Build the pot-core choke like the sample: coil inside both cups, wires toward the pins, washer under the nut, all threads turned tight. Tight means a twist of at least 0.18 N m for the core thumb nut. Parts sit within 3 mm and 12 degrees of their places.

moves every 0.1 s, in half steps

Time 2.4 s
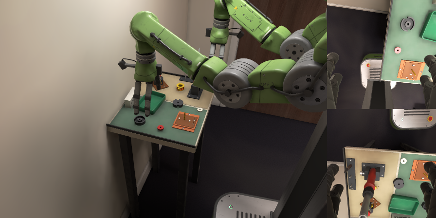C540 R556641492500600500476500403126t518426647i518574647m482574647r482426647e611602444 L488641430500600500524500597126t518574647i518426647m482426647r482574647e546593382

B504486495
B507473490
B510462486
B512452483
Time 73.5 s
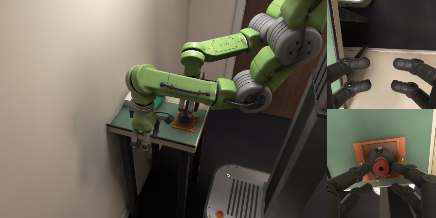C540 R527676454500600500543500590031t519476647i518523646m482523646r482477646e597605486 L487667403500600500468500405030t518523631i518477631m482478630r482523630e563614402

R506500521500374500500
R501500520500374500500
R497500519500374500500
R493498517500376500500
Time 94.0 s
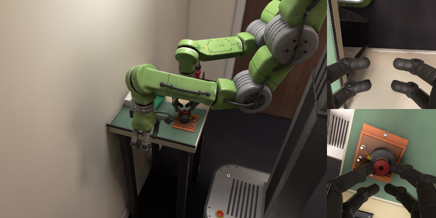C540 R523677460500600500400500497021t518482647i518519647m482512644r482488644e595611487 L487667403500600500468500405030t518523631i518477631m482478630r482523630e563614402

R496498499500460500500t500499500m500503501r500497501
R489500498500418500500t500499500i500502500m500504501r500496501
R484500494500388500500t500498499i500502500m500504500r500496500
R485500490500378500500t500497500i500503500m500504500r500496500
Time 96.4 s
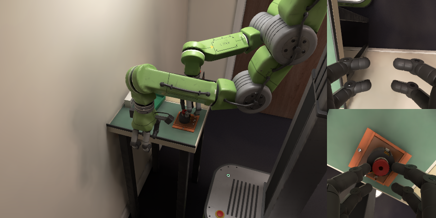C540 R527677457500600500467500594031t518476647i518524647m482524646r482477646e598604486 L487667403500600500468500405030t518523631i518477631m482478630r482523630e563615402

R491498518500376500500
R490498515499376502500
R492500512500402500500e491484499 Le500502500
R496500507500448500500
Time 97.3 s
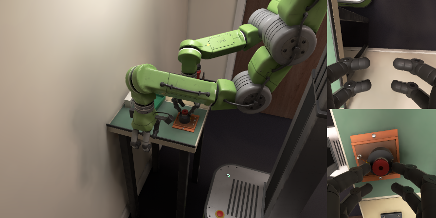C540 R525677460500600500410500543030t518477647i518523647m482523646r482477646e596601487 L487667403500600500468500405030t518523631i518477631m482478630r482523630e563615402

R502500501500490500500t500506500i500495500r500504500
Rt500501499i500495500m500495500r500504500
Ri500499500m500495500r500504500
Rr500504500
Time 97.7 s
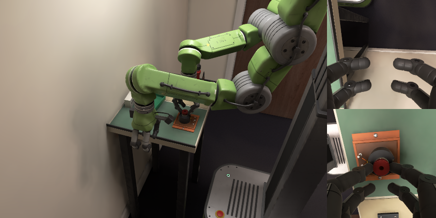C540 R525677460501600500408500539023t518481647i518519647m482517646r482482646e596601487 L487667403500600500468500405030t518523631i518477631m482478630r482523630e563615402

Rm500495500r500504500
R503498499t500500501m500495500r500504500
Rm500495500r500504500
Rm500495500r500504500
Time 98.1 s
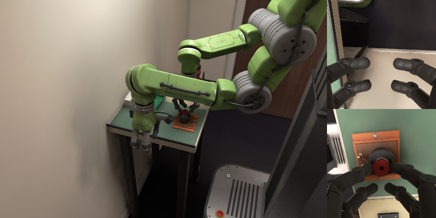C540 R525677460501600500408500539023t518480647i518520647m482512647r482486646e596601487 L487667403500600500468500405030t518523631i518477631m482478630r482523630e563615402

Rt500500499m500495500r500504500
Rt500500499m500495500r500504500
Rm500495500r500505500
Rr500505500
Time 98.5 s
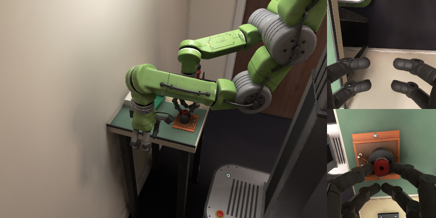C540 R525677460501600500408500539024t518480646i518520647m482507647r482491646e596601487 L487667403500600500468500405030t518523631i518477631m482478630r482523630e563615402

R503498499499510502500r500505500
R506498499499528502500t500512496i500482493m500483491r500516492
R511500495500564500500t500523490i500466483m500468479r500530480
R514500490500596500500t500532483i500456472m500458466r500540467
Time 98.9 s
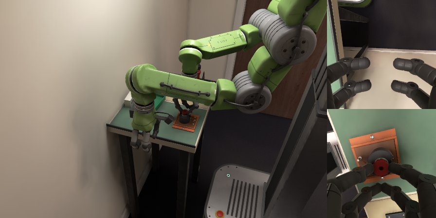C540 R526677459500600500419500558019t518483646i518517646m482505646r482494646e597601487 L487667403500600500468500405030t518523631i518477631m482478630r482523630e563615402

R513500487500614500500t500530483r500539469
R512500486500618500500t500530483i500458473
R507498483500618500500
R505498482500618500500
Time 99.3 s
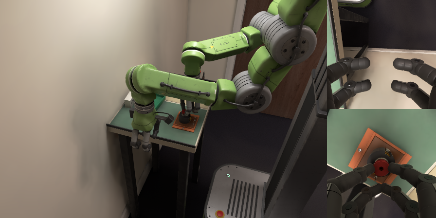C540 R527677456500600500487500599018t518483645i518517646m482504646r482495645e598603486 L487667403500600500468500405030t518523631i518477631m482478630r482523630e563615402

R499500483500618500500
R497500483500618500500
R493498486500618500500
R490500486500618500500
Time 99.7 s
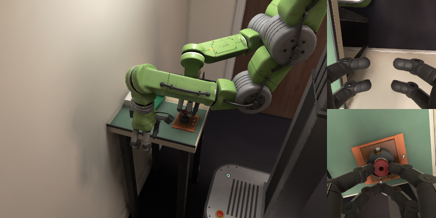C540 R526677453500600500564500577018t518484645i518517646m482504646r482495645e596605485 L487667403500600500468500405030t518523631i518477631m482478630r482523630e563615402

R488500489499618502500
R487500494499618502500
R485500497500618500500
R484500502500618500500
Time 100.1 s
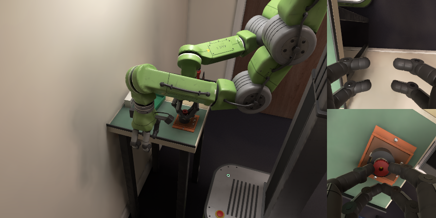C540 R523677451500600500600500505018t518484645i518517646m482504646r482495645e593606483 L487667403500600500468500405030t518523631i518477631m482478630r482523630e563615402

R485500504500618500500
R487500508500616500500
R489500509500608500500
R492500512499598502500
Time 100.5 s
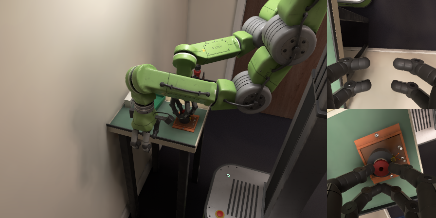C540 R520677452501600500572500431018t518483645i518517646m482504646r482495645e590606483 L487667403500600500468500405030t518523631i518477631m482478630r482523630e563615402

R495500511499584502500
R498500511500570500500
R499500509500554500500
R501500506500540500500
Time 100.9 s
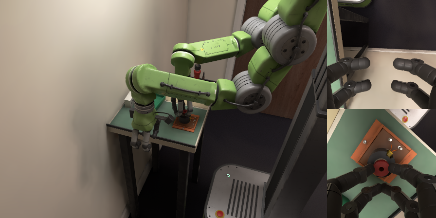C540 R519677454500600500529500404018t518484645i518517646m482504646r482495645e590607483 L487667403500600500468500405030t518523631i518477631m482478630r482523630e563615402

R501500503500522500500
R502500501
hold
hold
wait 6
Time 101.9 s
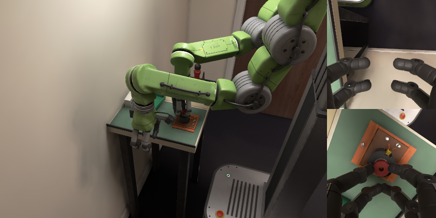C540 R519677455501600500520500402018t518484645i518517646m482504646r482495645e590607484 L487667403500600500468500405030t518523631i518477631m482478630r482523630e563615402

R501500506502536501500t501529484i499458473
R502500511502568501500i499458473
R503500514499578502500i499458473
R504500512499570502500i499458473
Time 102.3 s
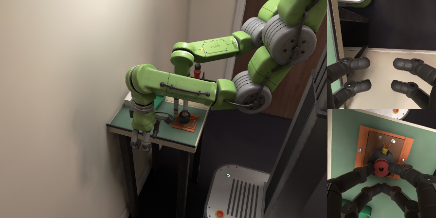C540 R519677456500600500485500401018t518483645i518517646m482504646r482495645e590608484 L487667403500600500468500405030t518523631i518477631m482478630r482523630e563615402

R503500509500554500500i498458473
R504500505500540500500i498457473
R502500504500524500500i498457473
Ri498458473
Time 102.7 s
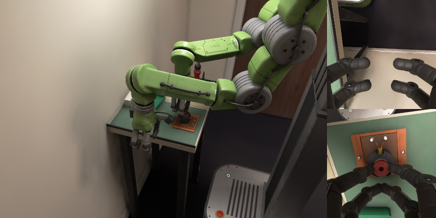C540 R519677457500600500456500410018t518483645i518517646m482504646r482495645e591608485 L487667403500600500468500405030t518523631i518477631m482478630r482523630e563615402

Ri498458473
Ri498458473
Ri498458473
Ri498458473
Ri498458473
Ri498458473
Ri498458473
Ri498458473
Ri498458473
Ri498458473
Ri498458473
Ri498458473
Ri498458473
Ri498458473
Ri498458473
Ri498458473
R503500499500504500500i497458473
